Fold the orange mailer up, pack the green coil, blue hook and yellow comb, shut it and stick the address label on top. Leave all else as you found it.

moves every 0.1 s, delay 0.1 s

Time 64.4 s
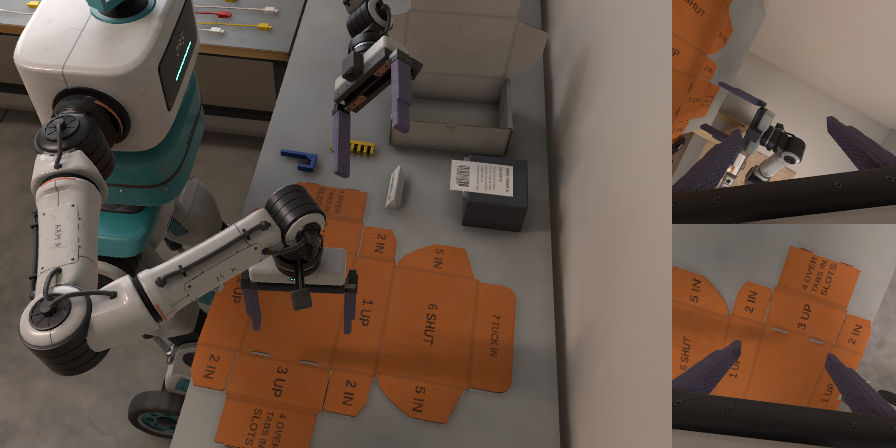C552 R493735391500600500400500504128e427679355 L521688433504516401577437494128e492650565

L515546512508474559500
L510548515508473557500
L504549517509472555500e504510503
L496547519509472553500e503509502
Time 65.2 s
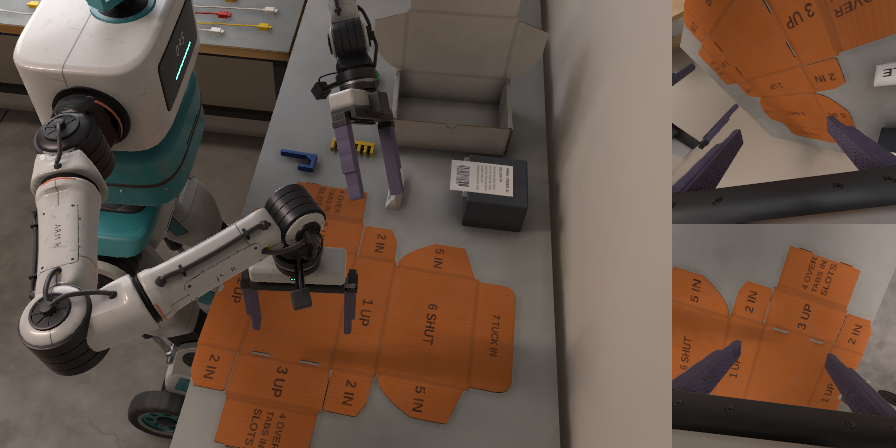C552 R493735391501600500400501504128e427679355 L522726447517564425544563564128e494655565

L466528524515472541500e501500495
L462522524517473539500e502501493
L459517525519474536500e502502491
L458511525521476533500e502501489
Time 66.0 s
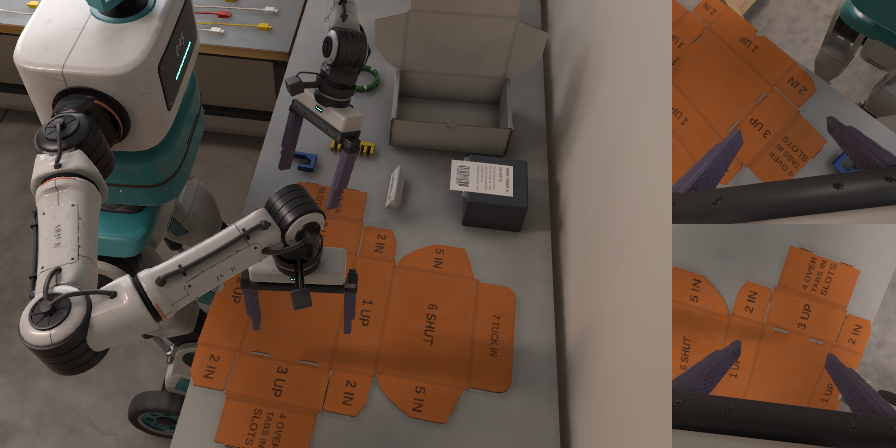C552 R493736391500600500400500504128e427679355 L490741468471592475433499575128e495654553

L519495493508515491500
L526496488505518487500
L528495486503519486500e493493470
L526495485501519487500e493493474
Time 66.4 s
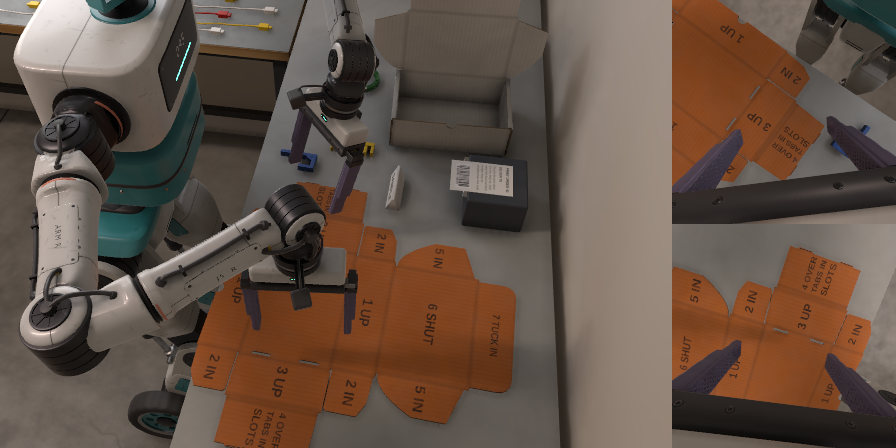C552 R493735391500600500400500504128e427679355 L497739465478597491448496585128e494653542

L524494486501518488500e493495478
L521494488502515489500
L518494490502513491500
L515495491502511493500
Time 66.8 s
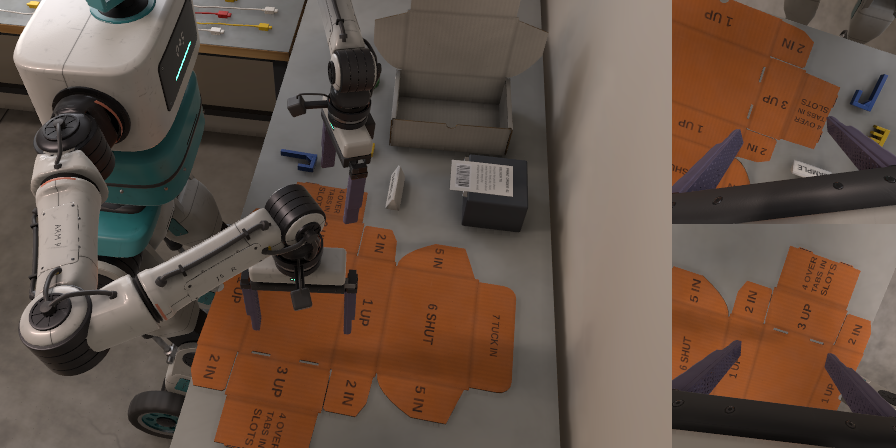C552 R493735390500600500400500504128e427679355 L508736459496600498475501597128e490651529

L512496492501509494500
L508496494501507495500
L506496496501505496500
L504498497
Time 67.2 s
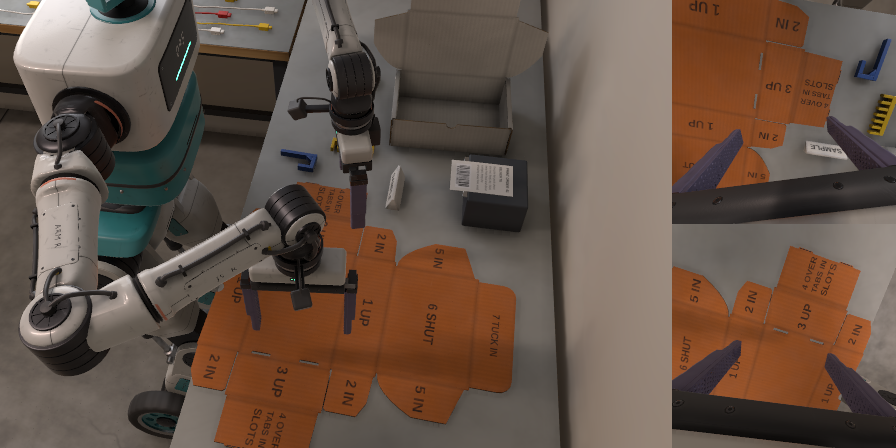C552 R493735391500600500400500504128e427679355 L513734456504600500488500599128e489651525

L502500498500501499500
L500500500
hold
hold
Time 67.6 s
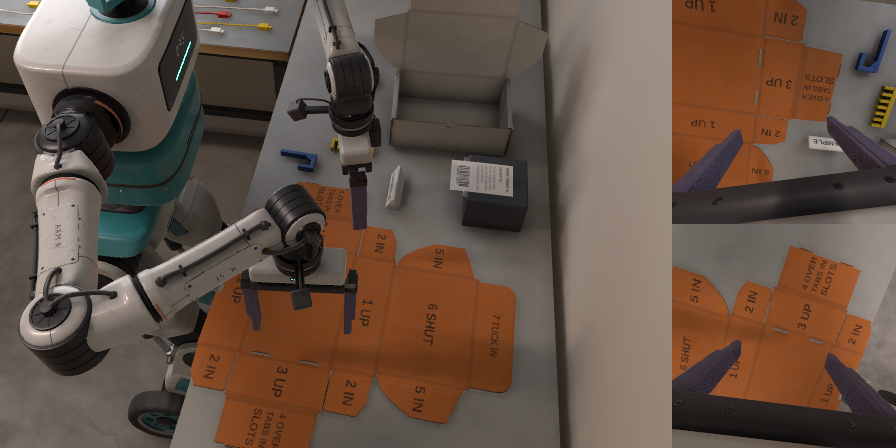C552 R493735391500600500400500504128e427679355 L514734455505600501490500600128e489651525

hold
B499500494
B497500479
R499500499 L499500499 B495500461
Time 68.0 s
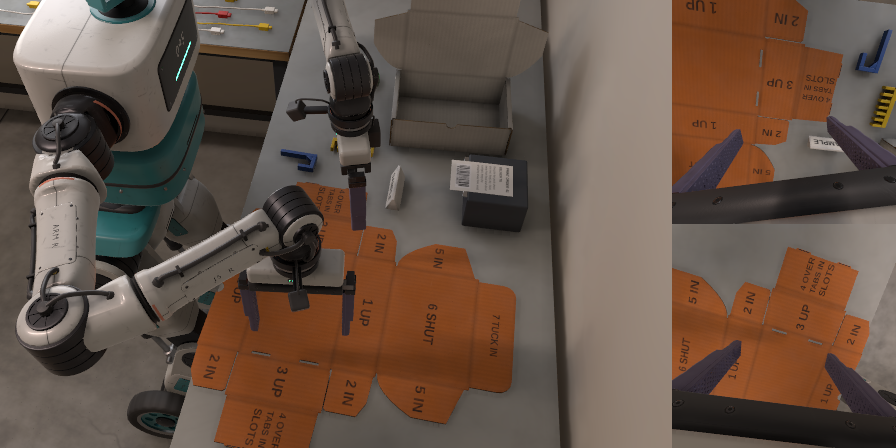C552 R490735388500600500400500507128e423679355 L512734452505600500493500600128e489651523

B494500447
R498500499 L499500498 B493500440
B493501440
B493501446
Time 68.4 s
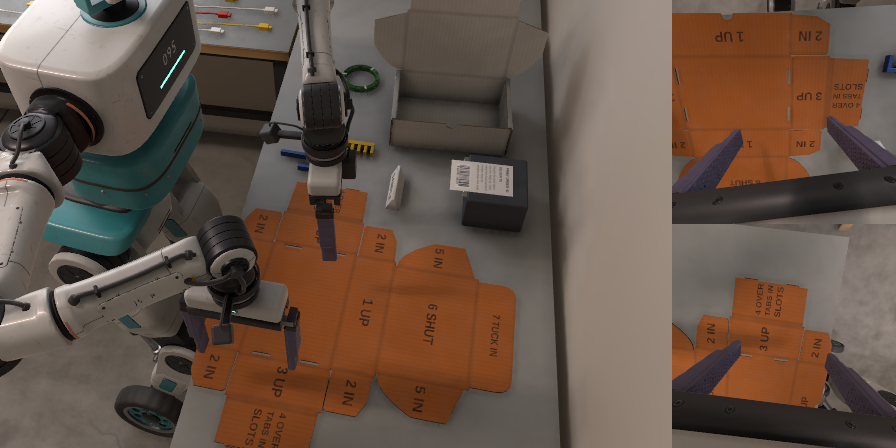C552 R466735375501600500403501524128e395679354 L500734434505600500510500599128e490651508

B495500457
L501500501 B497500473
R502500500500500501500
R503500501 L502500502
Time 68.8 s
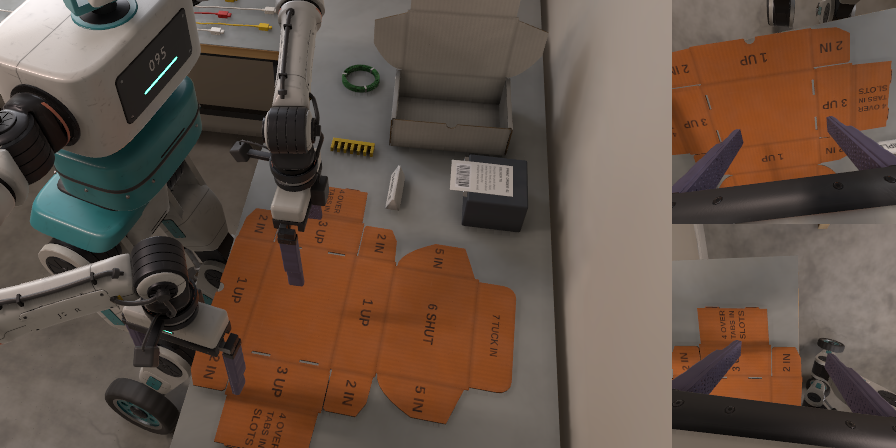C552 R454735370501600500406501533128e381679356 L493734426505600499519500598128e489651500

hold
hold
L499500499
hold
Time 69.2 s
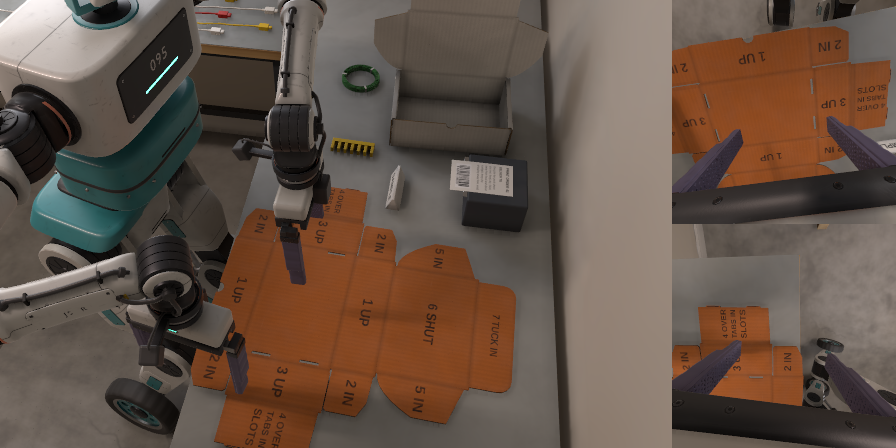C552 R455735371500600500405500532128e382679356 L494734427505600499519500598128e490651501

hold
R499519499500500500460 L500519499500500500488
R498537499500500500460 L499537498
R499542498500500500460 L499542498
R499538499 L500538499500501500500e502517493
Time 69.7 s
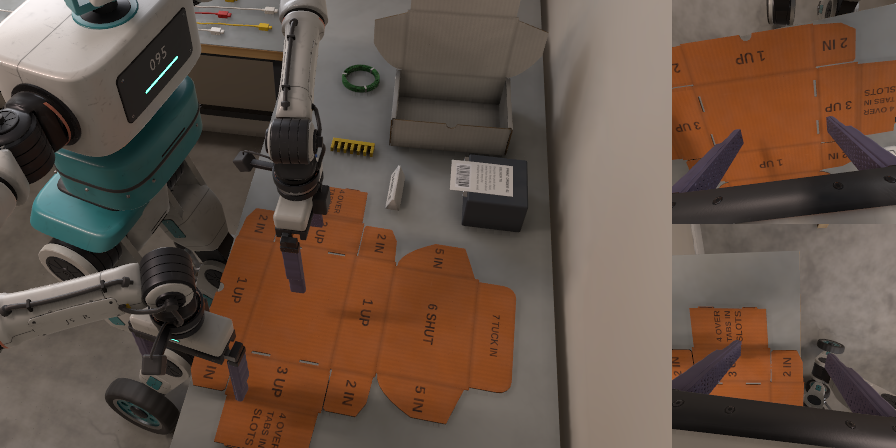C552 R455744370500600500405500532128e381681356 L493742426505600499519500598118e491655499

R499531500500501499460 L500532499
R499524500500501499460 L500525499
R500513499500500500460 L500518500
R499505500500500501460 L500514501
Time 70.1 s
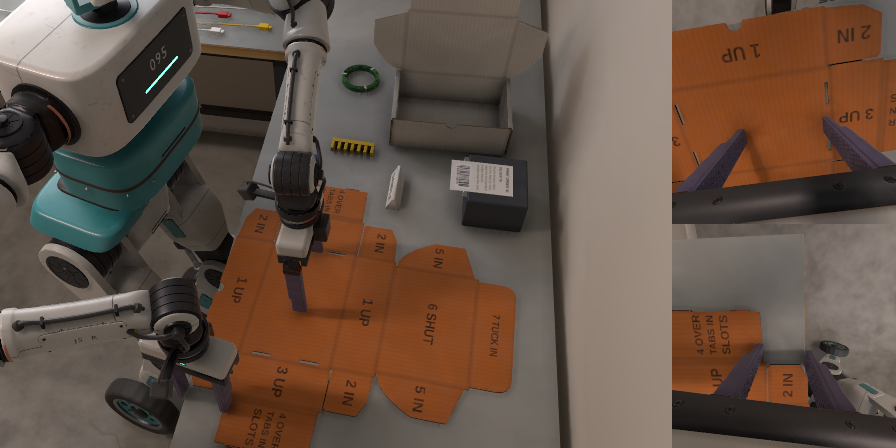C552 R455758370501600500406501533043e381684356 L493758426505600499520500598116e491663496

R496505501500500501466 L500514500e503513499
L500518500e505516502
L500519500
hold
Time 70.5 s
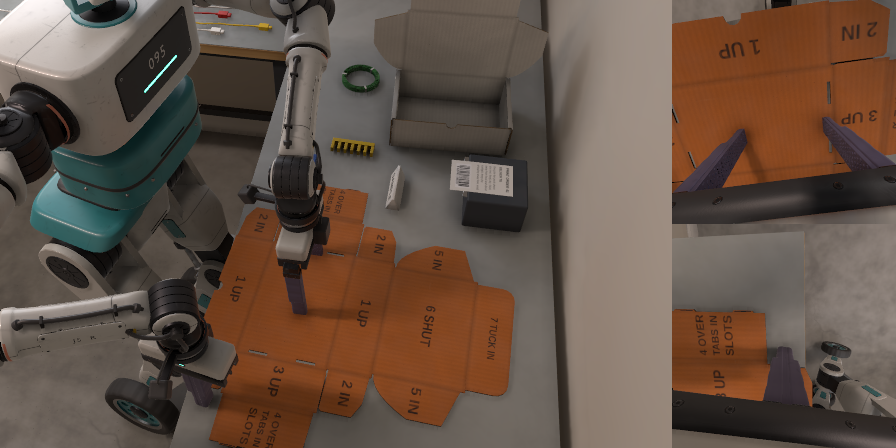C552 R454758370501600499406501533000e381684356 L493758426505600499520500598116e492666497

hold
R499502508501501501500
R498502516
R499501513501501501500
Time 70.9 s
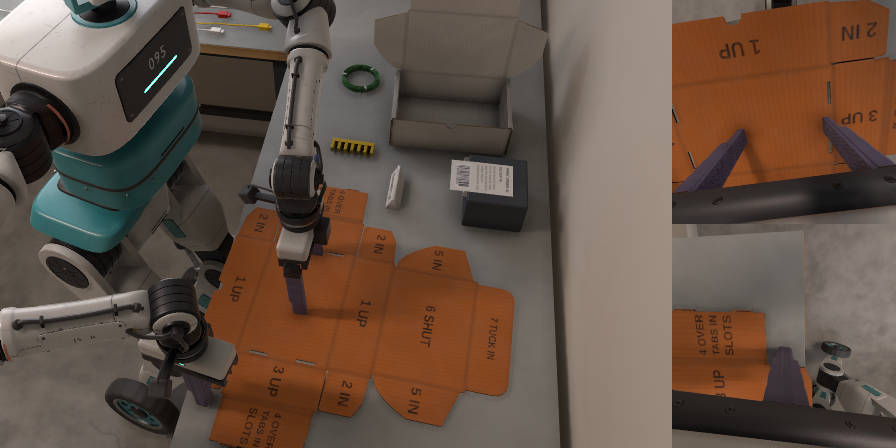C552 R454758372501600499406501534000e381684356 L493758426505600499520500598116e492666497

R500500507502500502500
R501497506504499508500
R501494506507500515500
R503493506509500518500e539497500
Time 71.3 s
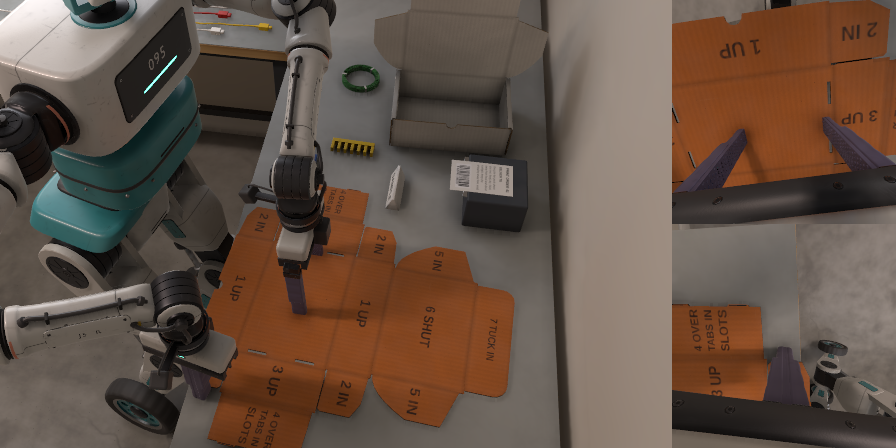C552 R453758373496600500406496535000e384684356 L493758426505600499520500598116e493666497

R503494506510499518500
R503495506511496517500
R504497506512493515500
R506498506513490507500
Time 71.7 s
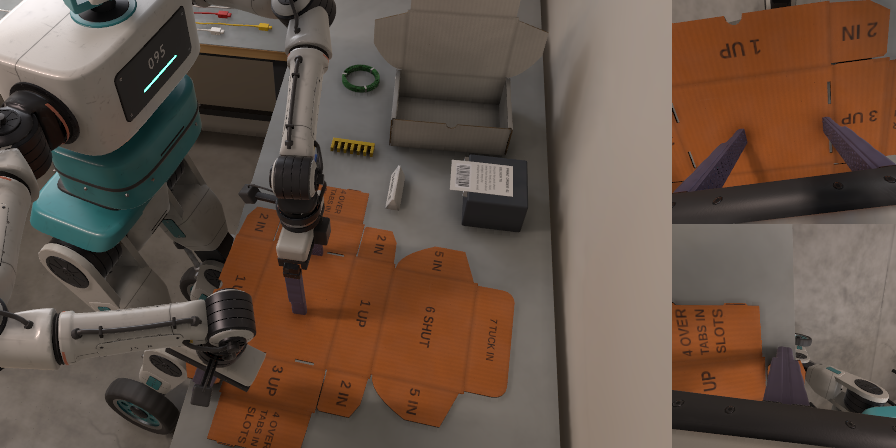C552 R453755374465593512412463529000e404685357 L493758426505600499520500598116e493666497

R507499506514489499500
R505499509514499490500
R505497512512509484500
R506492517508508481500
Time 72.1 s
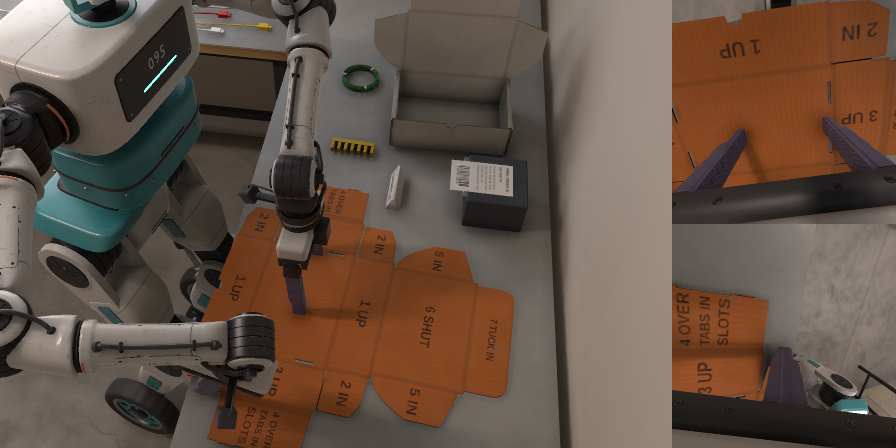C552 R453754374469592526408464517000e397685356 L493758426504600499520500598116e493666497

R506487519503503481500
R507484522498501483500
R507484523494500486500
R508488526494499490500
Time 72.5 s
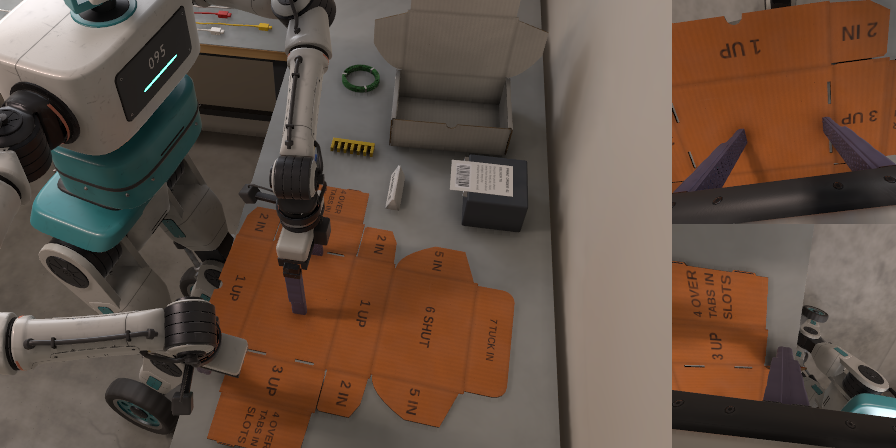C552 R455748383496596527403490522000e383683356 L493758426505600499520500598116e493666497

R509493530495500494500
R509502532496500497500
R509511530498500500500e520499499
R507519524497500501500
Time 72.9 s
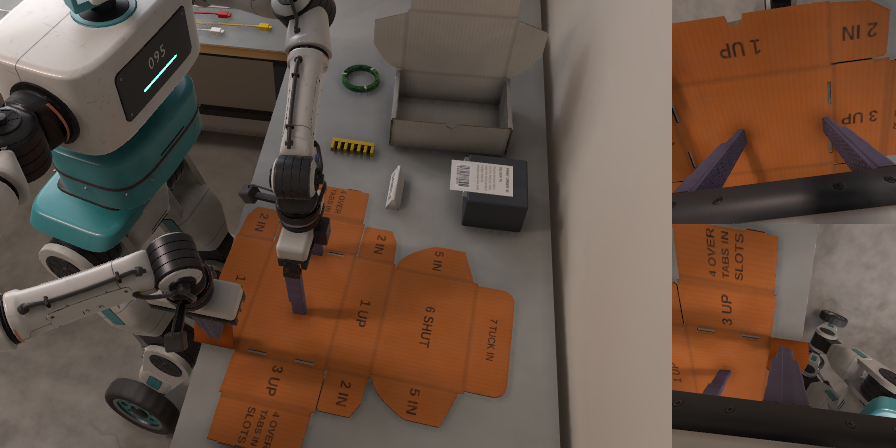C552 R458746397505598518402501521000e388683356 L493758426505600499520500598116e493666497

R506523517495500501500
R503522509493500502500
R502518503493500502500
R502510499496500502500
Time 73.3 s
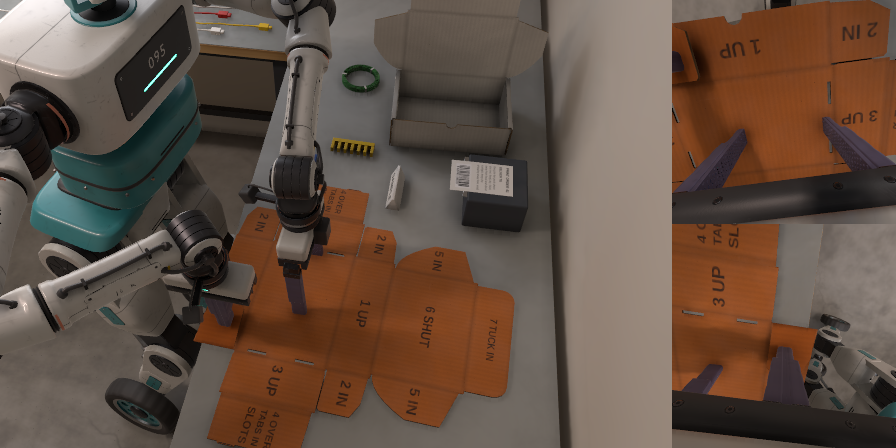C552 R460754404503599511402501522000e395684356 L493758426505600499520500598116e493666497

R501501497
R500489493504500499500
R499478488508500498500
R497476481509500498500
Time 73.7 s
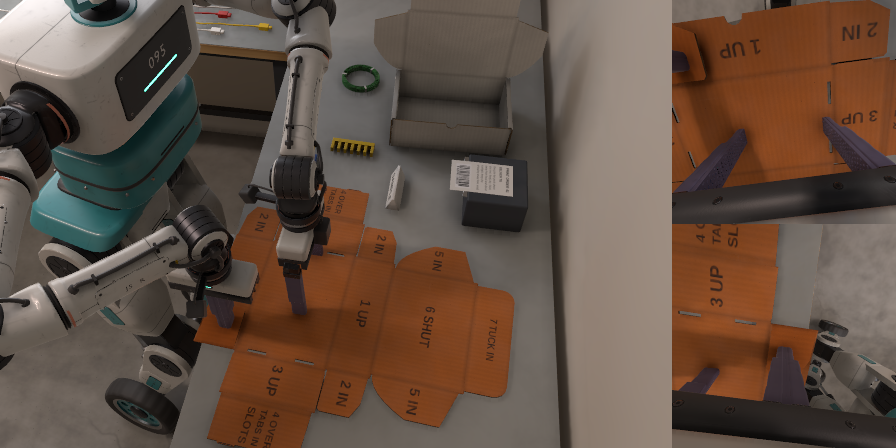C552 R460754403502600509402500522000e396684356 L493758426504600499520500598116e493666497

R496480474508500499500
R496488469
R496496469499500501500
R497500481
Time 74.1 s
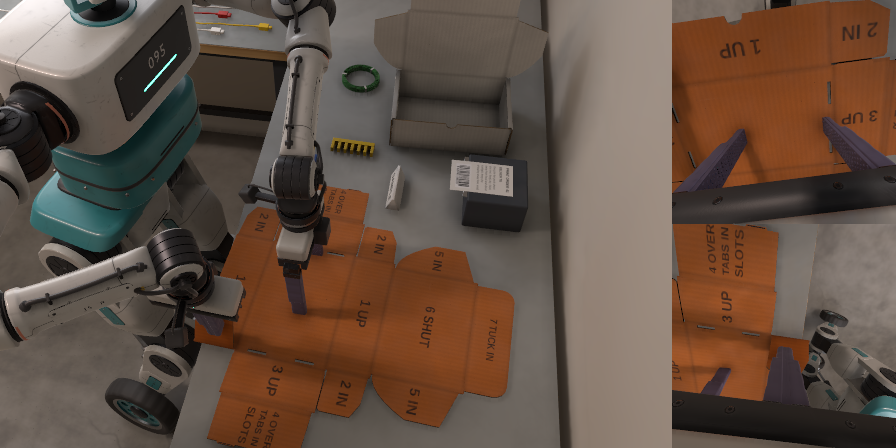C552 R457744391504598519402500522000e383682356 L493758426505600499520500598116e493666497

R500501493
hold
hold
hold
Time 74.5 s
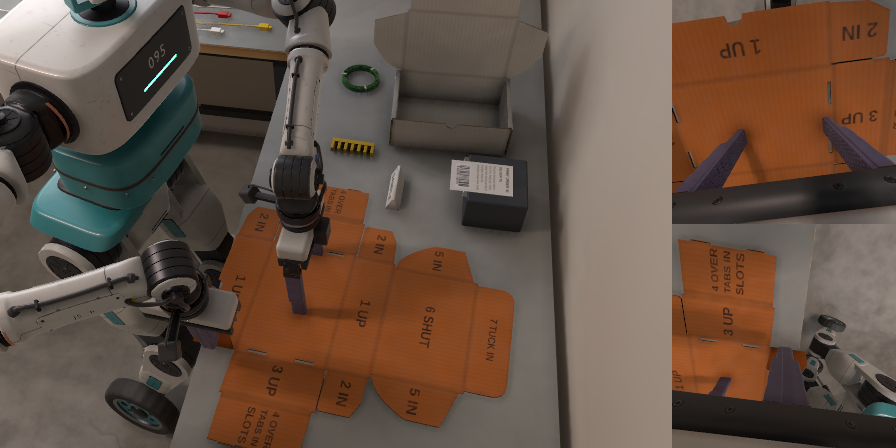C552 R456744388504598517402500522000e382682356 L493758426505600499520500598116e493666497

hold
R502503498
R503504497
R503503498
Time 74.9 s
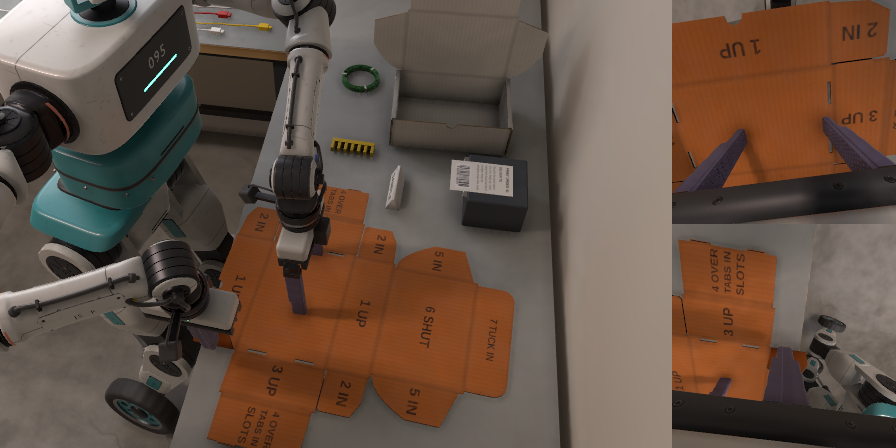C552 R457745388504598517402500522000e382682356 L493758426505600499520500598116e493666497

R502502499500500500500
hold
hold
R488503500495500501500
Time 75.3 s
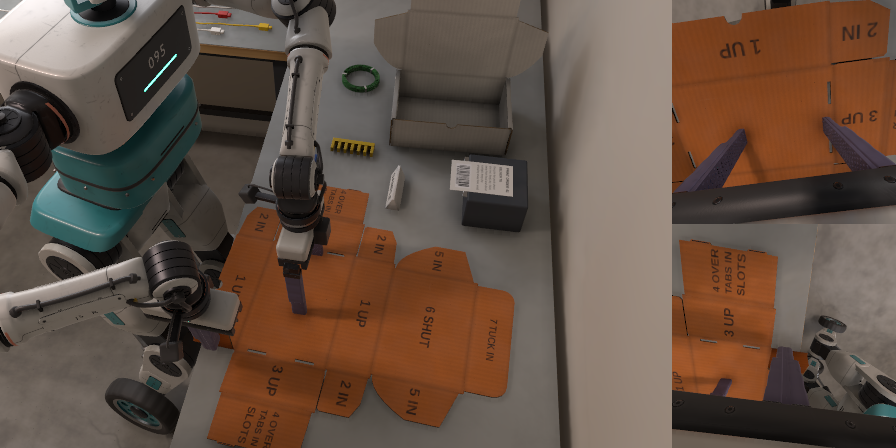C552 R457745388504598517402500522000e382682356 L493758426505600499520500598116e493666497

R475505502491501502500
R472506505491501503500
R474507509492500503500
R483507515494500502500
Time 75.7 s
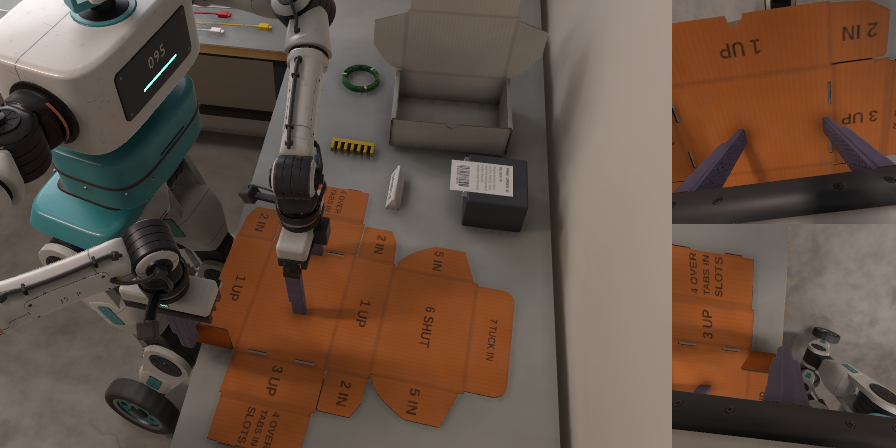C552 R445747391501600503403501522000e377682356 L493758426505600499520500598116e493666497

R494506518497500501500
R503505511499500501500
R508502502
R511495497
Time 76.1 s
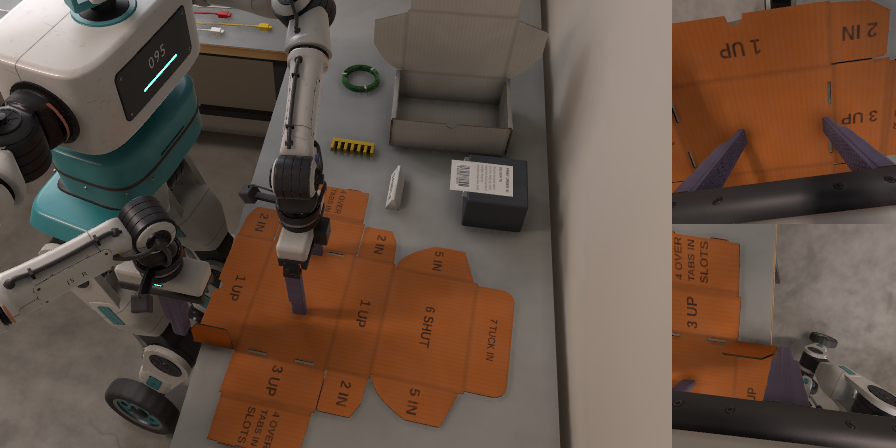C552 R444748396501600500403501522000e381683356 L493758426505600499520500598116e493666497

R514488495e513493499 Le500508498
R520485494501500502500
R526484493501500504500
R533486492501500505500
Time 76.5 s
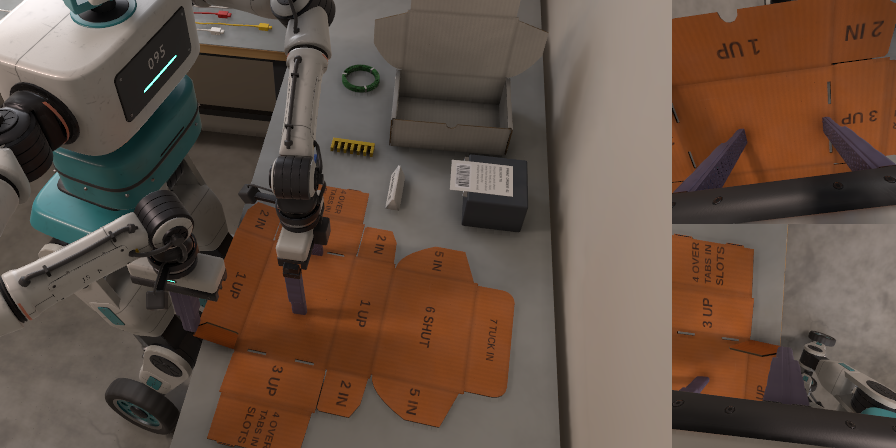C552 R451741395496600501403496522000e390680356 L493758426505600499520500598116e492666497

R537490491501500505500
R538498490501500505500
R536505490502500505500
R530511492
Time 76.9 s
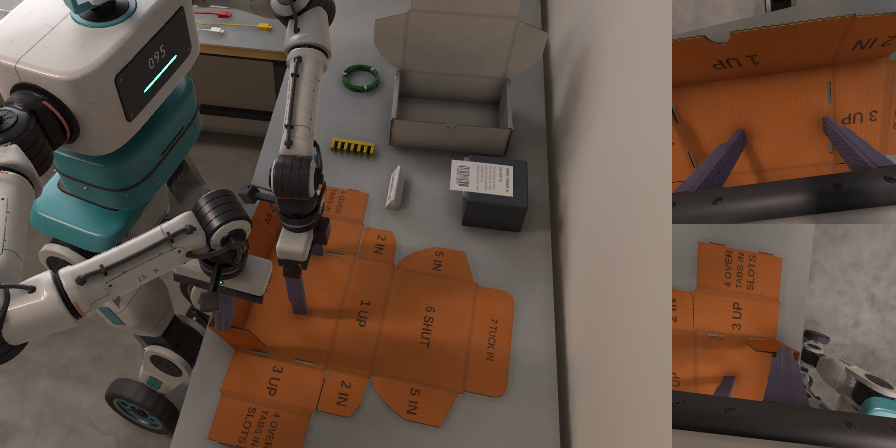C552 R464738392488599502403488522000e403679357 L493758426505600499520500598116e492666497

R523513493
R503505498
R483497502e484494496
R473497505499500497500e472497493
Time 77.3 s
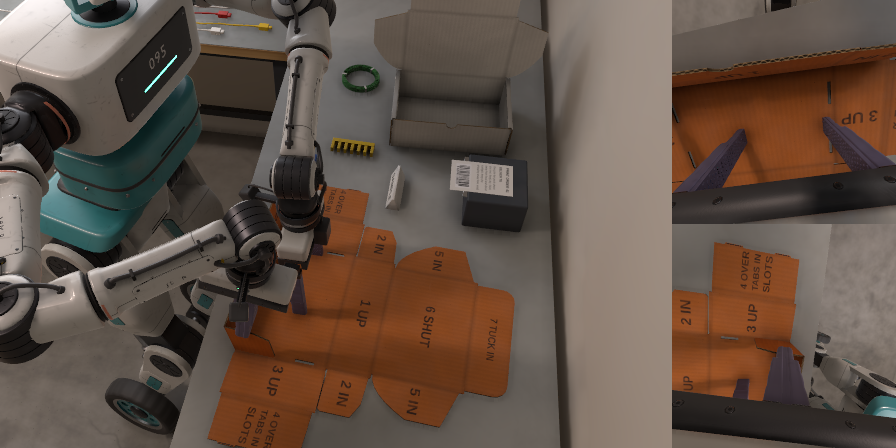C552 R467738391487599503403487522000e408678358 L493758426505600499520500598116e492666497

R471501506499500495500e466501493
R474503505499500494500
R480501504499500494500
R494490501500500495500
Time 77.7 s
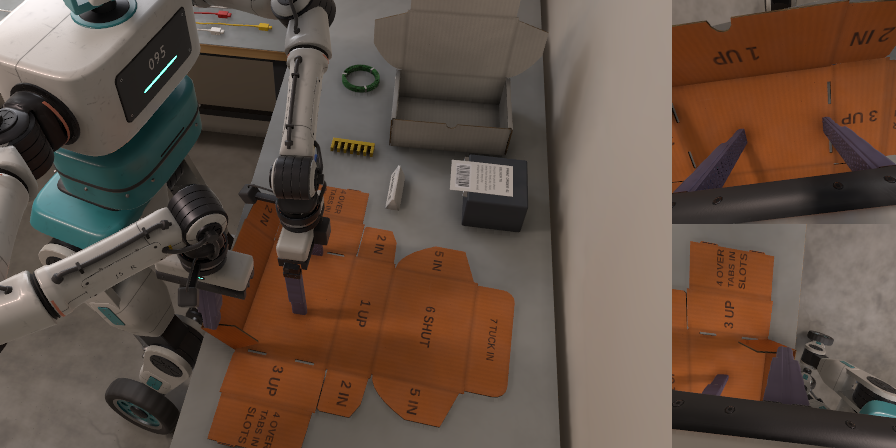C552 R455738394496600500403497522000e394679356 L493758426505600499520500598116e492666497

R511481497500500496500
R532486490
R547497482
R550509474
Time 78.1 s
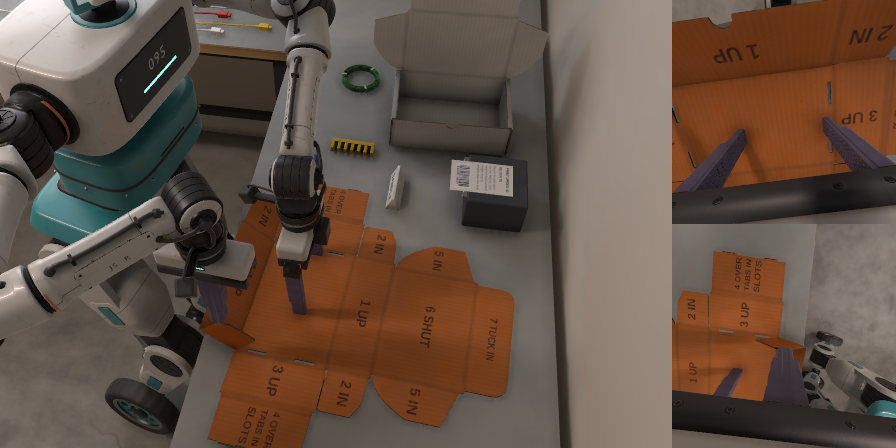C552 R464732391500600500403500522000e396677356 L493758426505600499520500598116e492666497

R546517467e525502505
R541522463e523502506
R539524461
R538525459
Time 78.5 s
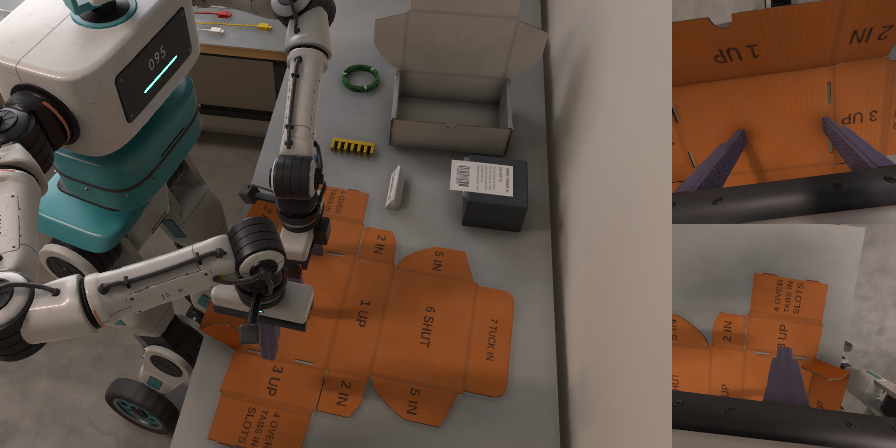C552 R485739375499600501403499522000e413679360 L493758426505600499520500598116e492666497

R538527460499499499500
R539531466499492499500
R538533473499486499500
R525533483499490499500
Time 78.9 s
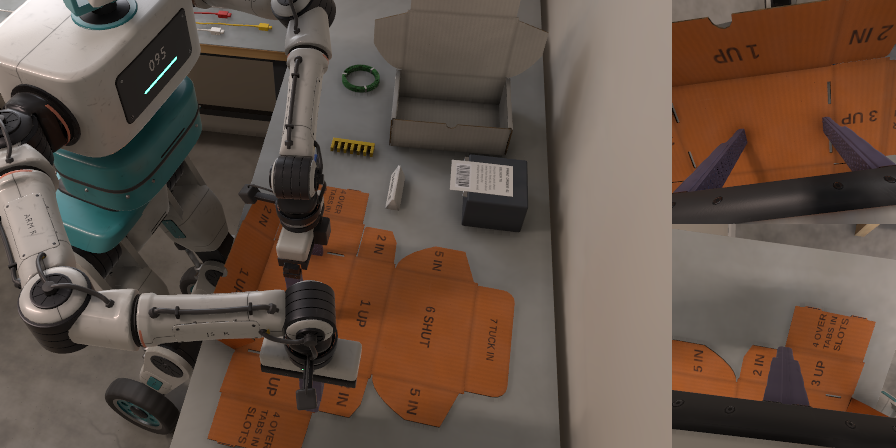C552 R501751361499600501401499512000e427684366 L493758426505600499520500598116e492666497

R510529492
R503518496
R502508498
hold
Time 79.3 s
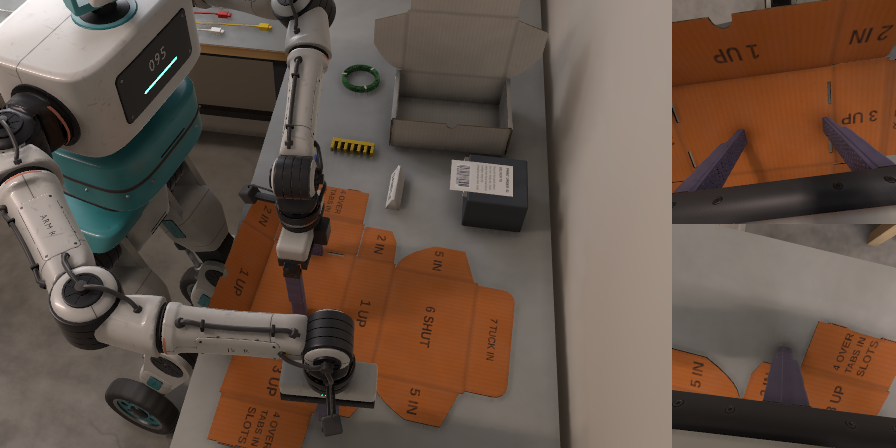C552 R503758360500600500400500509000e429687368 L493758426505600499520500598116e492666497

hold
R504504506e501496501
R506503512
R505502511
